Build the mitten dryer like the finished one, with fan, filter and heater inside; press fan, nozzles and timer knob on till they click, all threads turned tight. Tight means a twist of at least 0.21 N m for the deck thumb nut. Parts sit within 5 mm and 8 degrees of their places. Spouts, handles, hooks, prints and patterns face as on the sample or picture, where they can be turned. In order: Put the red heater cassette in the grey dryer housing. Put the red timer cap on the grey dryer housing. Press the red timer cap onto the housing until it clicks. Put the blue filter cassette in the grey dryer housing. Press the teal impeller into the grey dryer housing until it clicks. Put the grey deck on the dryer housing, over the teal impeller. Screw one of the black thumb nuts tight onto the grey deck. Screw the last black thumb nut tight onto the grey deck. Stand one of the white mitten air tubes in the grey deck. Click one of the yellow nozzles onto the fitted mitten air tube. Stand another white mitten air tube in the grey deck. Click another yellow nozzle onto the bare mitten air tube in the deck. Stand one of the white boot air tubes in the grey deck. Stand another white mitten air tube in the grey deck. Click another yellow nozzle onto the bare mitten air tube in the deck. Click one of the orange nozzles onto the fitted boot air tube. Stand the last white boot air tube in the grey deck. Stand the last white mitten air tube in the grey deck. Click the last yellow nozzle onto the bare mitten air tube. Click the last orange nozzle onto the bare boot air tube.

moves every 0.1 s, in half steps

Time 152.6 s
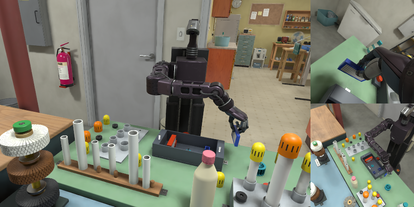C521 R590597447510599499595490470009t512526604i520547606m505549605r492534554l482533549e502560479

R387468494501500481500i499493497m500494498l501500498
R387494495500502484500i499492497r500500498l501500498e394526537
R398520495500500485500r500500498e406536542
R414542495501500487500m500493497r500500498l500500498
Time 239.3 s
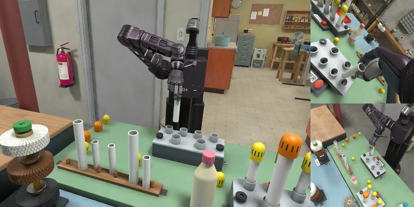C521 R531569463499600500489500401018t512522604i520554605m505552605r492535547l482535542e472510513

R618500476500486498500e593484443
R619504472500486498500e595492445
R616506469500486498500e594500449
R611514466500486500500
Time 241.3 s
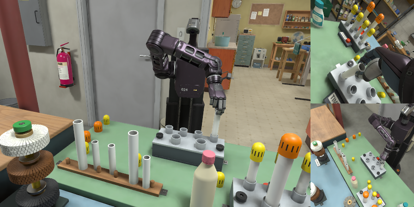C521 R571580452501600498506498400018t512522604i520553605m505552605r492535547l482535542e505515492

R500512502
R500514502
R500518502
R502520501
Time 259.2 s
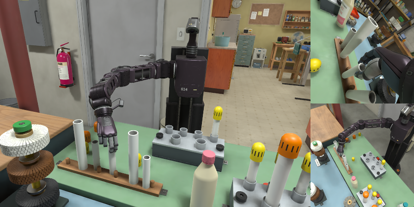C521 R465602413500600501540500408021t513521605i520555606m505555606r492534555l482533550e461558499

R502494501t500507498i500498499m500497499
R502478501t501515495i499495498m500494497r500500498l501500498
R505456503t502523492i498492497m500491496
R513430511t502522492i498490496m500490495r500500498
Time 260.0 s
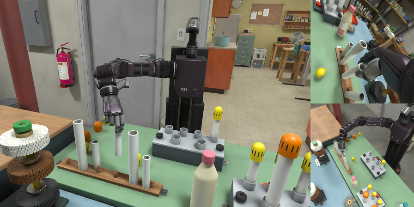C521 R472581418500600500541500409018t513524604i520554606m504554605r492534551l482533546e458548504

R577434553500494500500
R587450558500494500500r500500498l500501498
R592464561500494500500
R595476565501494498500i498489496r500501498l500500498
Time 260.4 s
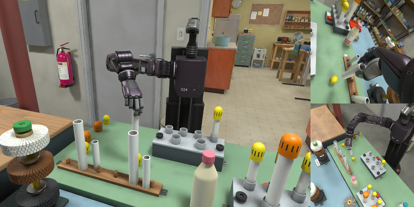C521 R488571428499600500544500410018t513524604i521554605m504554605r492534549l482534544e455543509

R599484566501492498500e492480518
R599492566502492500500e497482511
R600496568500492500500e501482506
R600498568500494500500r499501499l500501500
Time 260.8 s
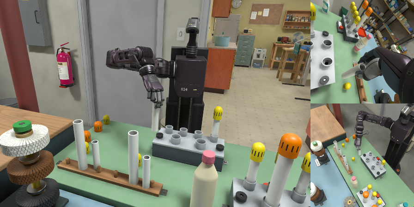C521 R507569441499600500549500413018t513523604i520554605m504554605r492535548l482534543e454539512

R599502566501494498500
R599506566501492498500
R599510564502492500500
R591518559500494500500
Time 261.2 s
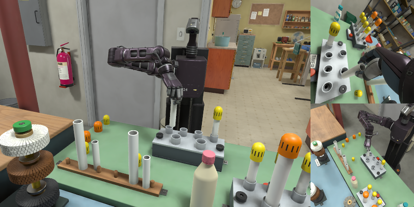C521 R526570454500600500552500415018t513523604i520554605m504554605r491536547l482535543e457536509

R580526554500494500500
R557532539
R533530525e511502487
R515520511e503500495
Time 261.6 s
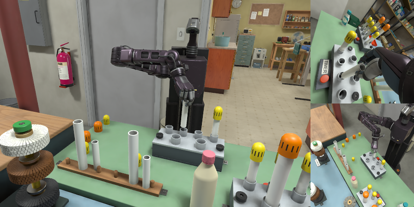C521 R538575462500600500555500416018t513523604i520554605m504554605r491536547l482535543e461535505

Re500498500
hold
hold
R502502501
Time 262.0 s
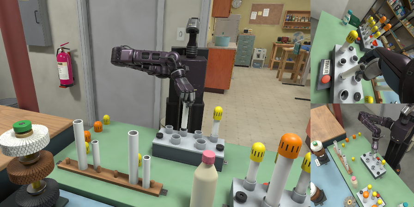C521 R538576462500600500555500416018t513523604i520554605m504554605r491536547l482535543e462535505

R500508502498500499500
R501512504496500499500
R500510502
R502510501
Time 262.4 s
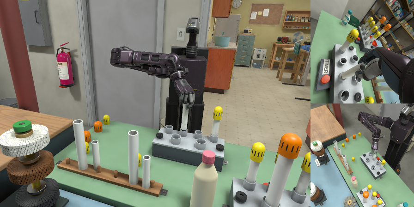C521 R538578463501600498555498416018t513523604i520554605m504554605r491536547l482535543e461536505

R502512501
R502512501
R502512501
R502512501
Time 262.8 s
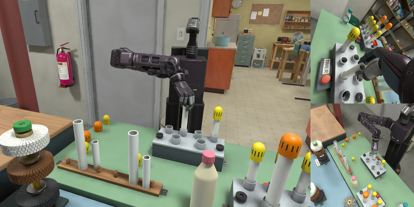C521 R538581463501600498555498416018t513523604i520554605m504554605r491536547l482535543e461537504

R502512501
R502512501
R502512501
R502512501
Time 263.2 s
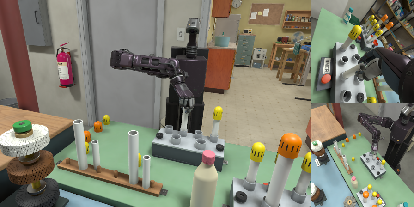C521 R538584463501600498555498416018t513523604i520554605m504554605r491536547l482535543e461538504

R502512501
R502512501
R502512501t501521493m501489495
R502512501
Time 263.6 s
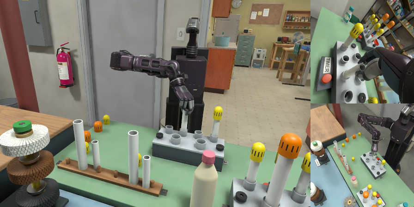C521 R538586463501600498555498416018t513523605i520554605m505554605r491536547l482535543e461540503

R500512502
R500510502
R502510501
hold
hold
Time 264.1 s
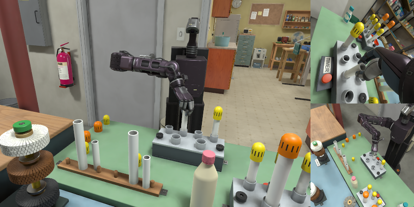C521 R538587463501600498555498416018t512523605i520553605m506554605r491536547l482535543e460541503

R502500500500500500500
hold
hold
hold
hold
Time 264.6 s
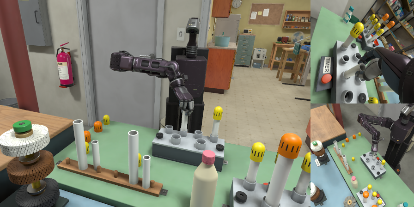C521 R538587463501600497555497416018t512523605i520553605m506554605r491536547l482535543e460541503

hold
Rt503517495i498492498m499492497
R500500502t501507499i499497499m500497499
Rt500499500i500501500m500501500
R502496501t500497500i500503500m500503500
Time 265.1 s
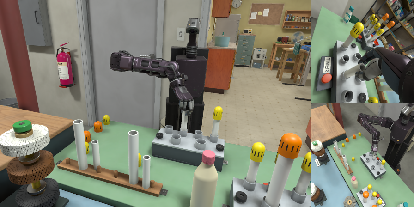C521 R538586463501600498555497416021t512521605i520554605m506555605r491536547l482535543e460541504

R500480500t500496500i500505500m500505500
R494460500t500486500i500516500m500515500r500499503l500499503
R479450499t501485500i500516500m500516500
R462450497t501489500m499512500r500498504l501498503
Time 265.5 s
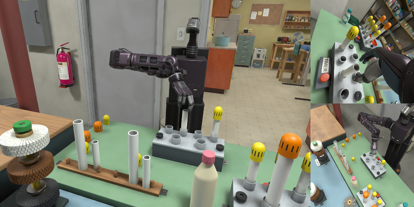C521 R535579462501600498555497416049t512508605i520570605m506570605r491535550l482534545e459538506

R439462495r500499504l500499504
R419478491502500501500r500499504
R402496490r500500504l500500503
R394512488r500500502
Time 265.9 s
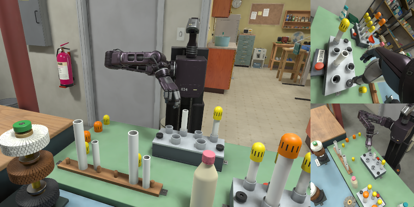C521 R519576460501600499555499416054t513506605i520572605m505573605r491534555l482533549e451541515

R389524487e454536569
R392530488e463532565
R394534488
R392536488
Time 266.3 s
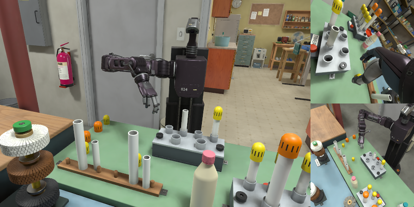C521 R497582458501600499555499416054t513506605i520572605m505573605r491534555l482533550e443548528

R392534488
R392534488
R391536486
R394538488500500502500
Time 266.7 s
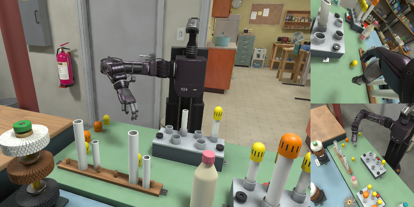C521 R475589455501600499555499416054t513506605i520572605m505573605r491534555l482533550e440553536

R396540487
R396544489
R398546489500500502500
R398550489e505504486
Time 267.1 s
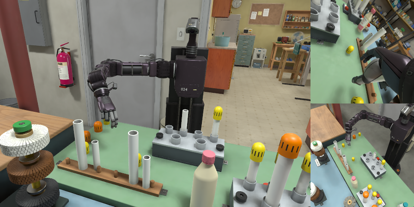C521 R454598453501600500555499416054t513506605i520572605m505573605r491534555l482533550e440556538

R400554488e504506474
R404556487500500502500
R409562490
R415560491
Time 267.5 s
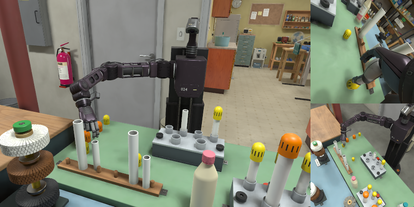C521 R435610450501600500555500417054t513506605i520572605m505573605r491534555l482533550e441559531

R436552493
R457540494
R481522499
hold
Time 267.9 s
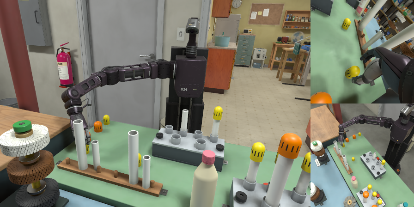C521 R427617449501600500555500417054t513506605i520572605m505573605r491534555l482533550e444563524

R500498502
hold
hold
R502520501t500503500i500494500m500495500
R502538501
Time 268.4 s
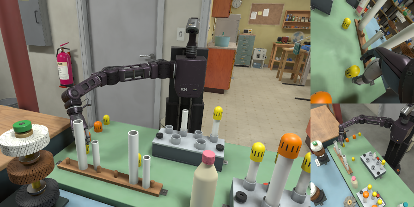C521 R427618449500600500555500416053t513506605i520571605m505572605r491534555l482533550e444563524

R502546501m500495500
R504536501t500503500i500495500m500495500
R502520501t500503500i500495500m500495500
R502506501t500504500i500495500m500495500
